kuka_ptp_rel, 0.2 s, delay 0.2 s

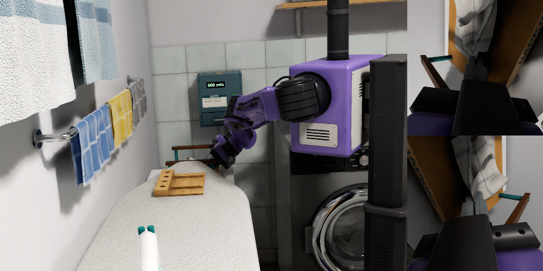R joints 71 44 81 74 -70 -18 -108, 676 -189 50, 59 50 -63, 54 34 77, 6. L joints 78 -23 54 43 -103 -86 54, 611 -83 51, 70 32 -63, -54 -34 -77, 2. Torso joints 733. Base. Camera -427 1341 612, 57 -79 -23, -82 -57 -7

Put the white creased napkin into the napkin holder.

R: PTP_REL {A1 0.04, A2 0.05, A3 -0.01, A4 0.06, A5 -0.01, A6 -0.01, A7 0.03}
R: GRIP(6.7)
L: PTP_REL {A1 -0.13, A2 0.13, A3 0.41, A4 0.13, A5 -0.34, A6 -0.27, A7 0.04}
L: GRIP(0.0)
